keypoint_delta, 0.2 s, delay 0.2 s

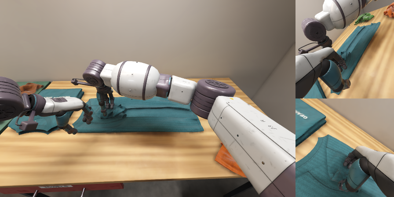R -229 500 477, 0 94 -34, 1 34 94, 57, tips 21 19 154, 30 97 155, 6 96 155. L -276 413 305, 0 100 0, -52 0 -86, 39, tips 21 -28 153, 30 -88 155, 6 -88 154. Base. Head 0 41. Camera 1370, 0 66 75, 100 0 0

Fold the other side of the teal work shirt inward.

R500508498500499497500502505t500500500i501500500m500500500 L500500500498500496502500504t500500500i500500500m500500500 B500500500 E499500
